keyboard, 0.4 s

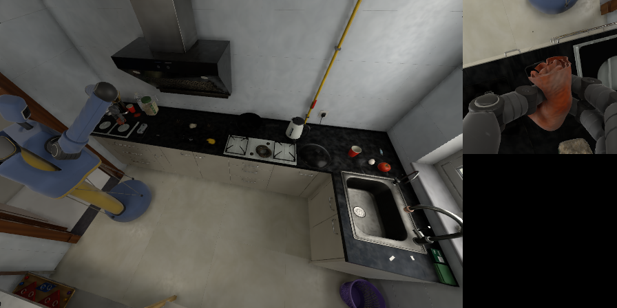R -1128 1038 1194, 1 100 0, -86 1 50, 15, tips 0 0 173, 15 37 177, -15 38 177. Base. Camera 2133, -3 81 59, 100 4 0

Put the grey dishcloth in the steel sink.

> d1 x15 B 9 -23 -0.2
